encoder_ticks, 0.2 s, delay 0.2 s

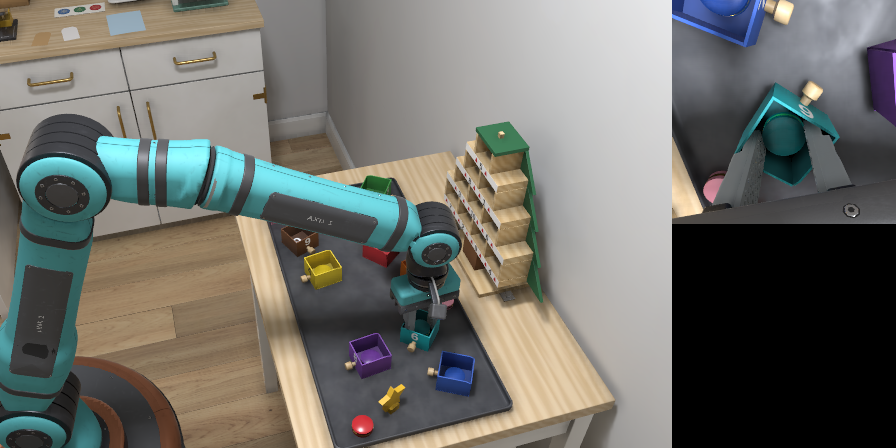R joints 5 15 98 0 66 -105, 782 -63 36, 0 0 -100, -99 -17 0, 34. Camera 487 -849 1050, 13 72 -68, 98 -18 -1
2105,2221,3167,2049,2802,858,34

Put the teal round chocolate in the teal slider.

2104,2222,3169,2046,2799,1168,31
